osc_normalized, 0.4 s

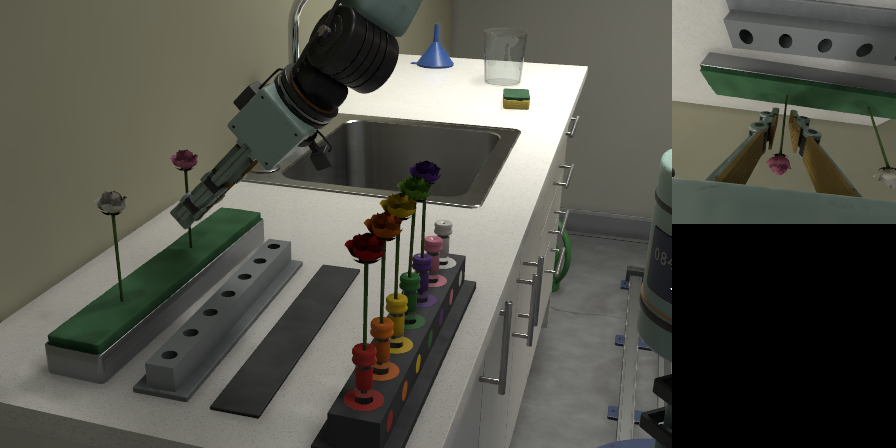R 948 -96 116, 52 -48 -71, 67 74 0, 22. Base. Camera 1194 1057 562, -35 -86 -38, -93 37 0

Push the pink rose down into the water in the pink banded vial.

[0.000, 0.000, 0.000, 0.000, 0.000, 0.000, 1.00, 0.000, 0.000, 0.000]
